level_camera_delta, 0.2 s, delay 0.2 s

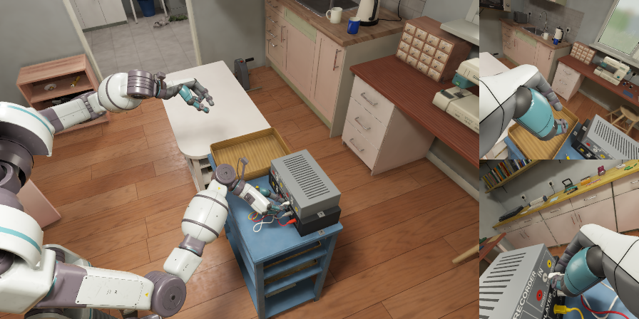R 93 979 715, 78 57 24, 28 3 -96, 0, tips 24 44 153, 24 72 155, 9 56 79. L -171 674 961, 69 68 -24, -33 0 -94, 9, tips 21 -38 153, 23 -79 155, 9 -55 93. Base. Camera 1113, -5 71 70, 100 7 0

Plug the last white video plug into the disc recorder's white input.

R504501503500501499499t501508498i501492498m500500500 L500500500500500500501t500500500i500500500m500500500 B500500500
